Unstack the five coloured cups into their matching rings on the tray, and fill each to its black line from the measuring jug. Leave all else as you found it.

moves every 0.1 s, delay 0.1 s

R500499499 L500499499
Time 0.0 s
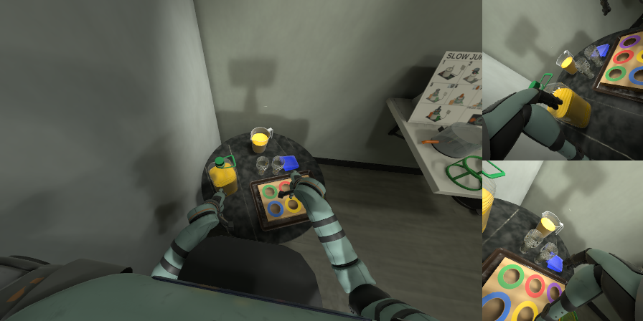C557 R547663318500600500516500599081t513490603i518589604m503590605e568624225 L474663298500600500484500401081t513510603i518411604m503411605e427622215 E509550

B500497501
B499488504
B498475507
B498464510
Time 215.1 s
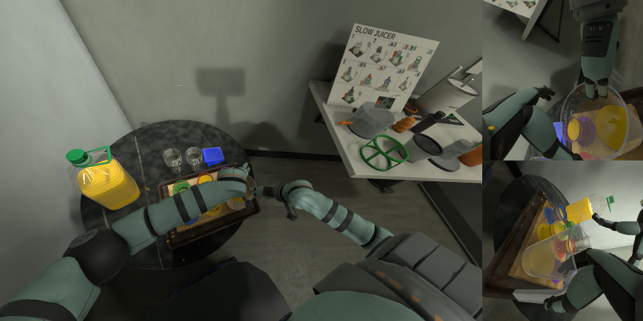C555 R543652313507593536401502514045t512510605i518567606m504568606e617594250 L518639317488599507451500413081t513530589i518390590m504390592e449593254 E471539

L503499496500494500500t500490508i500514509m500513508e504497502
L503498496500493500500t500493505i500513508m500513507e504497502
L503499496500494500500t500496502i500511506m500512505e504497502
L502499496500495500500t500496502i500511505m500512503e503496502
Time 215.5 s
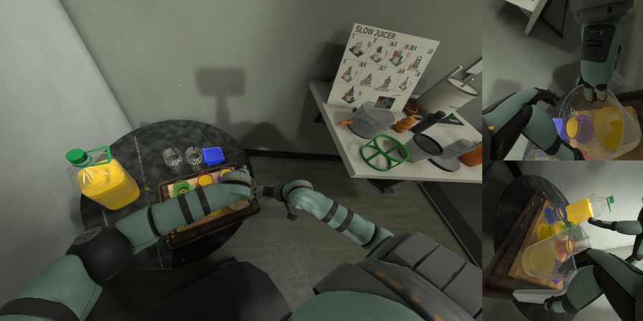C556 R543652313507593536401502514045t512510605i518567606m504568606e617593250 L519639316487599506459500409081t513520599i518405601m504405602e450592255 E471539

Rt503535490 Lt500495503i500511503m500511501
Lt500493504i500509501m500512500
Lt500493503i500510500m500510500
L500498499t500490503i500505500m500505500
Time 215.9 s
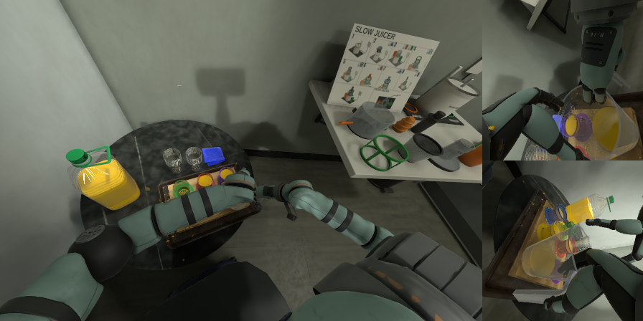C555 R543652313507593536401502514045t512510605i518567606m504568606e617594250 L520639315487599505463500407081t513514602i518418606m504419605e451591255 E471539

Lt500488502i500505500m500504500
Lt500488501i500504500
Lt500494501i500501500m500501500
Lt500492501i500506500m500504500
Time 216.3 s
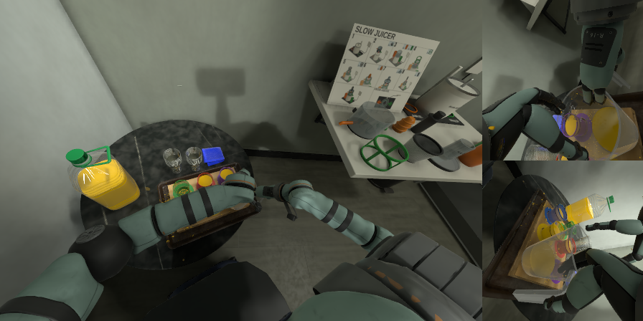C556 R543652313507593536401502514045t512510605i518567606m504568606e617594250 L520639315487599505463500407063t513501605i518425605m504426605e451591255 E471539

Lt500499500i500501500m500501500
Lt500499499
Lt500500499
Lt500498499
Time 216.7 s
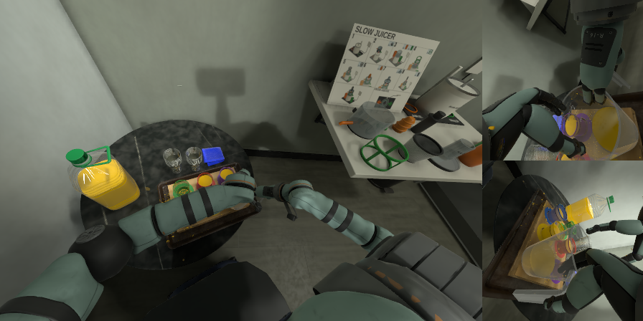C556 R543652313507593536401502514045t512510605i518567606m504568606e617594250 L520639315487599505463500407056t513497605i518428605m504428605e451591255 E471539

Lt500495500i500504500m500502500
Lt500498500i500499500m500499500
Li500499500
hold
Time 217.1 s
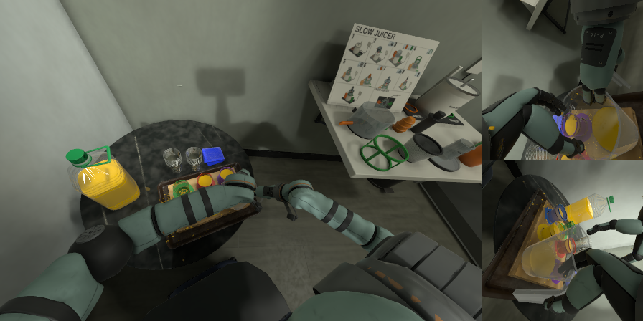C556 R543652313507593536401502514045t512510605i518567606m504568606e617594250 L520639315487599505463500407053t513494604i518429605m504428605e451591255 E471539

hold
hold
hold
hold
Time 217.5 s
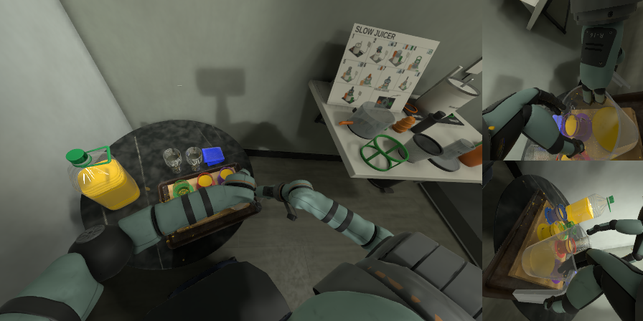C556 R543652313507593536401502514045t512510605i518567606m504568606e617594250 L520639315487599505463500407055t513494605i518427605m504427605e451591255 E471539

hold
Rt504535490 L499498499
hold
hold
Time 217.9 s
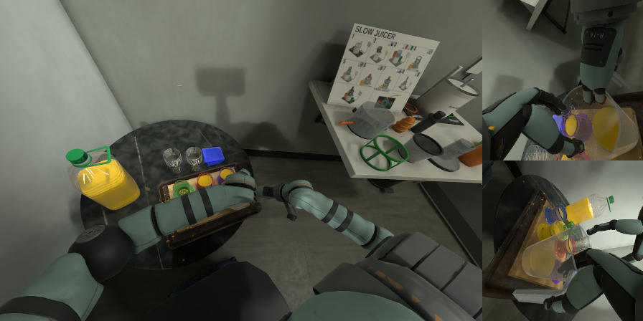C556 R543652313507593536401502514045t512510605i518567606m504568606e617594250 L520639315487599505463500407055t513494604i518427605m504427605e451591255 E471539

hold
L500504499e500498501
L500510499e500497503
L500513499e500495504
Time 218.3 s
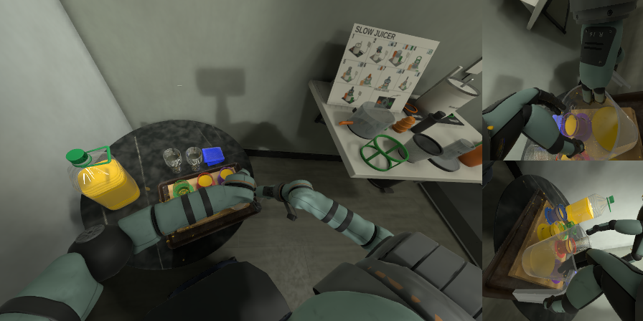C555 R543652313507593536401502514045t513510605i518567606m504568606e617594250 L520640315487599505463500407055t513494604i518427605m504427605e451591255 E471539

L500514499e501493505
L500513499e502491506
L499513499e502492505
L499511499e503494503
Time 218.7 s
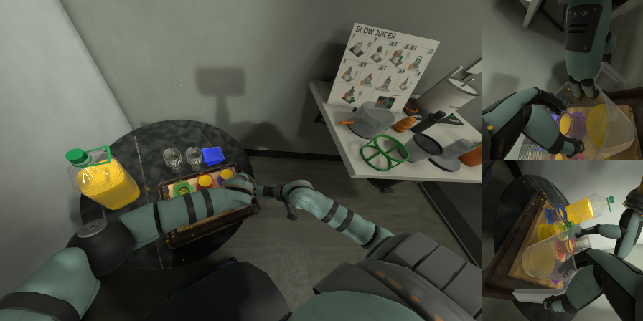C556 R543652313507593536401502514045t513510605i518567606m504568606e617593250 L520647315487599505463500407055t513494604i518427605m504427605e451588257 E471539

L500509499e504497502
L500505499e503498501
hold
hold
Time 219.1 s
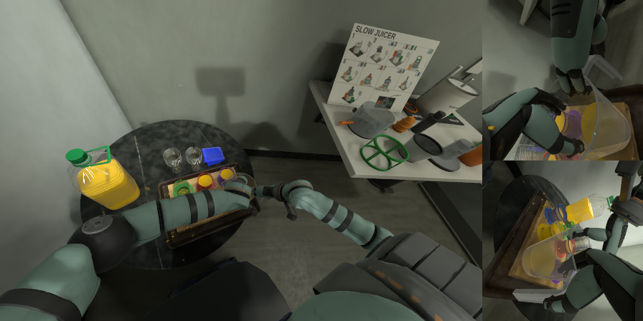C556 R543652313507593536401502514045t513510605i518567606m504568606e617593250 L520651315487599505463500407055t513494604i518427605m504427605e453587258 E471539

hold
Lt500506500i500494500m500495500
Lt500512500i500489500m500489500
Li500489500
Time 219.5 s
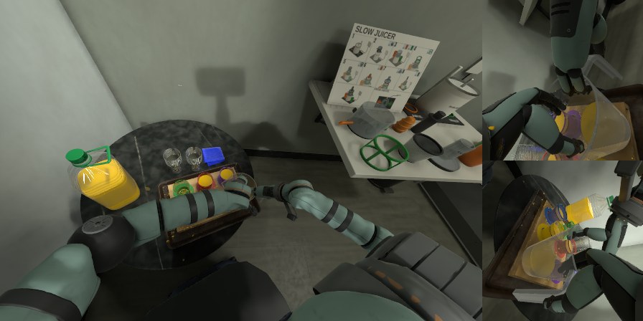C556 R543652313507593536401502514045t513510605i518567606m504568606e617594250 L520651315487599505463500407056t513495605i518426605m504426605e453586258 E471539

hold
hold
Lt499504499
Lm499498500
